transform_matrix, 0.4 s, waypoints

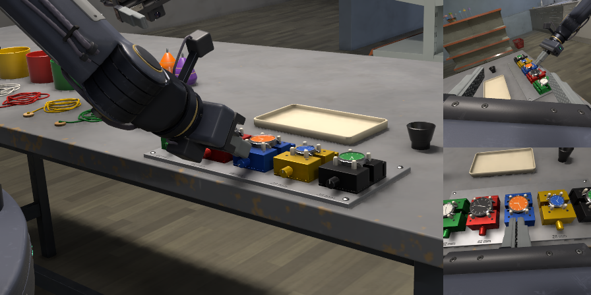R 463 9 890, 66 50 -57, 60 -80 -1, 2. L 432 317 1045, 34 -93 -13, -90 -28 -32, 110. Camera 270 -896 1191, 18 93 -31, 98 -20 -6
right matrix: 0.456 0.603 0.655 0.463 0.338 -0.798 0.499 0.009 0.824 -0.006 -0.567 0.890; gripper: 0.002
left matrix: -0.263 -0.903 0.341 0.432 -0.229 -0.285 -0.931 0.317 0.937 -0.323 -0.132 1.045; gripper: 0.110

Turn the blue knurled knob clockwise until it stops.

right matrix: 0.462 0.597 0.656 0.474 0.341 -0.802 0.490 -0.006 0.819 -0.003 -0.574 0.890; gripper: 0.006
left matrix: -0.263 -0.903 0.341 0.433 -0.230 -0.284 -0.931 0.316 0.937 -0.324 -0.133 1.045
